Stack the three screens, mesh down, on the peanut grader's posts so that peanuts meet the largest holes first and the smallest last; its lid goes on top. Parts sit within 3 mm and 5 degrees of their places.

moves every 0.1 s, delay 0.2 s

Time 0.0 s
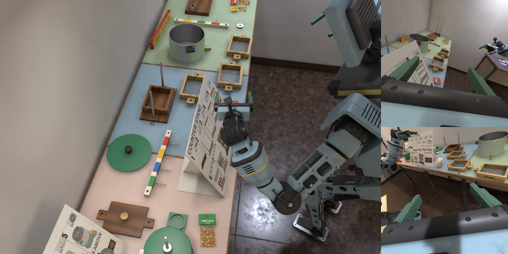C551 R658752602418535454452504588110e771749595 L540734480509513599599492492110e583779393

hold
R500498500 L500497500e500496497
R501491500e498503500 L500491500e501487493
R501483500e496502499 L501483499e502477491
R500477500e495496500 L501477499500500501500e502471491
R500474500e495491501 L500473500e500468492
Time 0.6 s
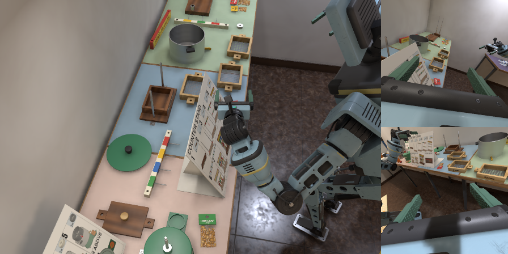C551 R658748602418535454452504588110e770749594 L541730480509513599599492492110e583773390

R500473500500500500500e496489501 L500473500e499469493
R500475501e497489500 L500475500e500472495
R501478500e497488500 L500477500e501474496
R501479500e498486499 L500478500e502474496
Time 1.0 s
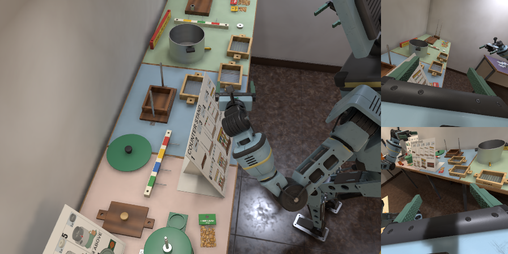C551 R658736602418535454452503588110e767745595 L541718480508513599599493493110e583760387

R500479500e498486499 L500480500e503475496
R500479500e497486499 L500480500e503474496
R500483501e497488498 L500484501e504475496
R500491501e497492497 L500491501e505480496
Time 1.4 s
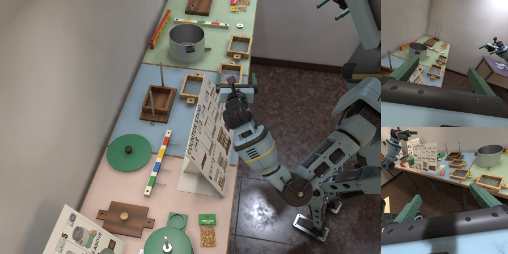C551 R658727601419535454452503588110e766738595 L541708480508513599599493493110e584748386

R500499500e497500497 L499498500500500499500e503489496
Re498504499 L499502500
hold
hold
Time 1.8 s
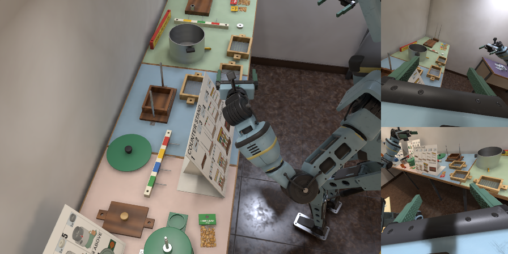C551 R658725602419535454452504588110e765737594 L540707480508513599599492493110e585743384

hold
hold
B502503501
L500500500 B506508503
B510513504
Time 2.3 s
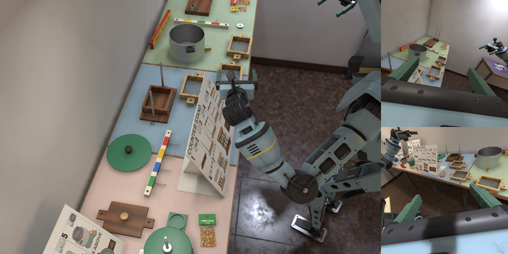C551 R658725602419535454452503588110e764737594 L540707480508513599599492493110e585743384

B513517506
B516522508
B520526509
B522530510
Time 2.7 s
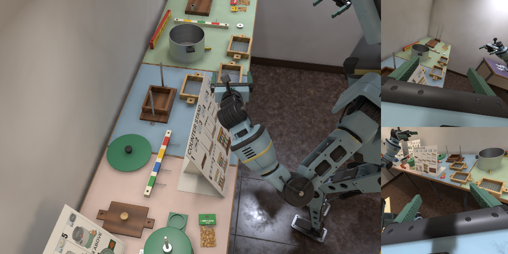C551 R649725599419535453450503587110e754737592 L533707475507513599600492494110e578743379

B524532511
B526534512
B527536512
B527537512
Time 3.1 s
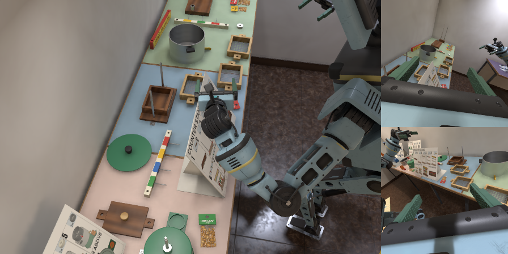C551 R629725592421535450448503585110e733737589 L517707465504513599600492497110e564743370

B527537512
B527536513
B526535512
R500500501 B525533511
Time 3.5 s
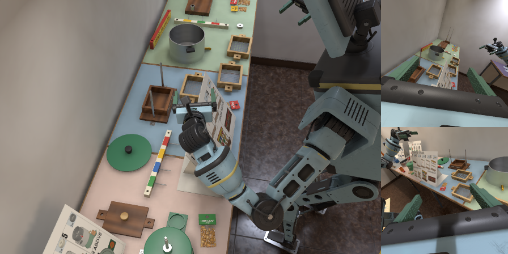C551 R605725583423535447445503583110e709737584 L498707452500513599600492501110e549743359

B523530510
B520527510
B517523508
B514519507
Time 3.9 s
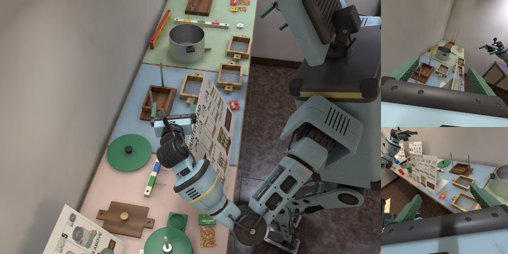C551 R584725575425535444442503581110e689737580 L482707440497513599600492505110e537743350

B511515505
B508510503
hold
hold
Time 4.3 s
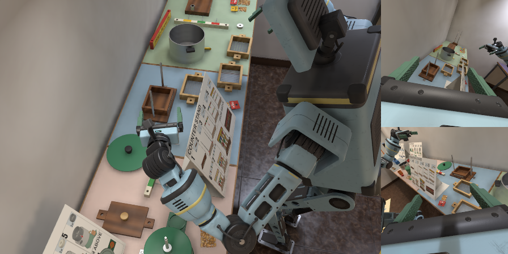C551 R573725570426535443440503580110e680737577 L473707433495513599599492506110e530743344

hold
hold
hold
hold
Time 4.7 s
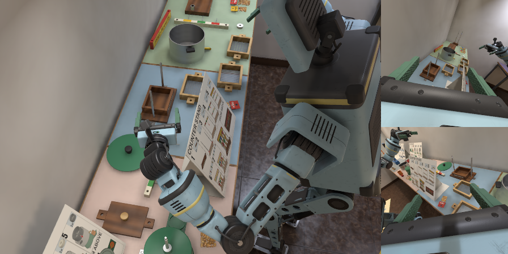C551 R573725570426535443440503580110e680737577 L473706433495513599599492506110e530743345

hold
hold
R497510503501504499494
R494521507501508497483
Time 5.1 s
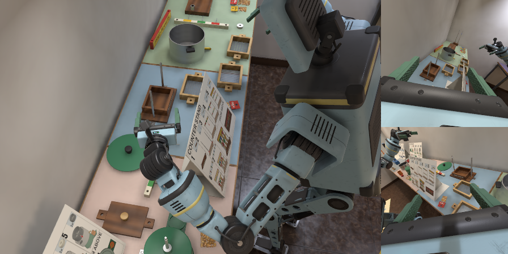C551 R573725570426535443440503580110e680737577 L473707433495513599599492506110e530743345

R492531510501511496500
R490539513502514495489
R488543514503516494500
R488544514503516494488
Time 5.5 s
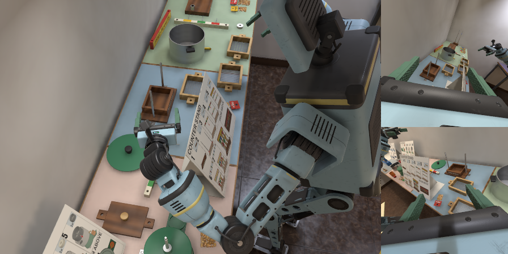C551 R570735573421539454451505587086e682740574 L473707433495513599599492506110e530743345

R489544515502516494500
R490545515502517494489
R490545515503517494500
R490544515503516494489
